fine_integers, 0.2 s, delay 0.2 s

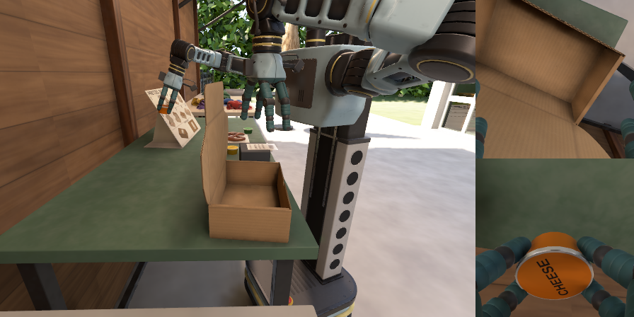R 517 -270 994, 38 -4 -92, 11 99 0, 34, tips 19 -25 130, 19 25 131, -19 27 130, -19 -28 130. L 344 217 1027, 0 0 -100, 0 100 0, 112, tips 19 66 131, 19 -66 131, -19 -66 131, -19 65 131. Base. Camera 587 668 1122, -35 -87 -35, -93 37 1
51688,-26986,99365,1530,27432,-283,3383,1902,-2532,13030,1857,2472,13084,-1857,2695,13044,-1857,-2761,13019,34430,21679,102683,-5,-31400,-23,11170,1870,6599,13114,1857,-6621,13140,-1857,-6630,13120,-1857,6543,13115,0,0,0

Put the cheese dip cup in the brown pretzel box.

42505,-21413,102679,59,27636,-26,1912,1883,-1855,12859,1857,1102,12693,-1857,1759,12764,-1857,-1705,12778,34428,21686,102685,-3,-31408,-45,11170,1868,6593,13136,1857,-6612,13147,-1857,-6621,13127,-1857,6562,13130,-11,5,1
